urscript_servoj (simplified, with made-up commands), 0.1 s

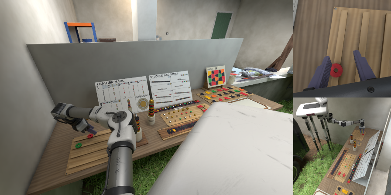R joints 52 98 -100 74 -103 97 122, 814 -263 856, -9 -46 -88, -98 18 1, 44. Torso joints 576. Base. Head -51 30. Camera 227 -70 1392, 55 -67 -50, -77 -63 0
servoj([0.9006, 1.7032, -1.7534, 1.2990, -1.8002, 1.7009, 2.1279])
rq_move(153)
set_torso([0.576])
set_base([0.000, 0.000, 0.0000])
set_head([-0.8854, 0.5247])

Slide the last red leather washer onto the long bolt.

servoj([0.8148, 1.6720, -1.7704, 1.1914, -1.8173, 1.6790, 2.1130])
set_base([0.000, 0.000, -0.0002])
